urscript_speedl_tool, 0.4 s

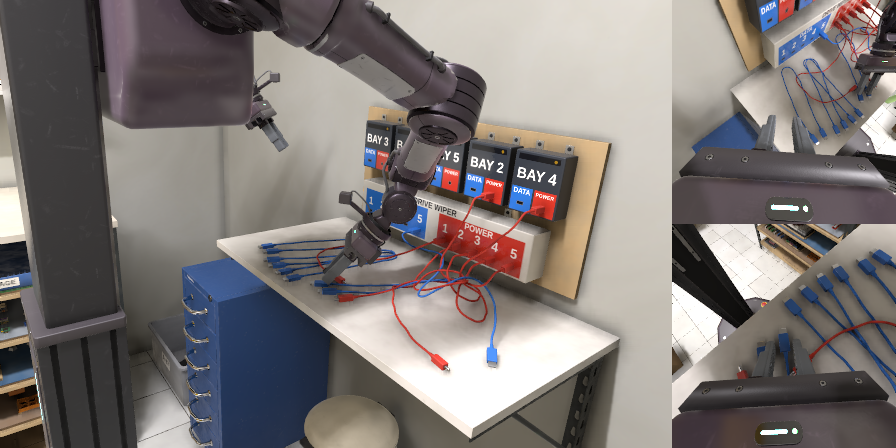R 6 426 947, -63 77 3, 5 0 100, 25. L -130 213 1266, 61 79 -9, -15 0 -99, 23. Base. Camera 453, 2 31 95, 100 -5 0

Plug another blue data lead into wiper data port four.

speedl(in_tool([-0.012, 0.001, 0.026, -0.01, -0.02, -0.01]), a=5) # right
rq_move(197) # right
speedl(in_tool([0.000, 0.000, 0.000, 0.00, 0.00, 0.00]), a=5) # left
rq_move(202) # left
set_base([0.000, 0.000, 0.000])
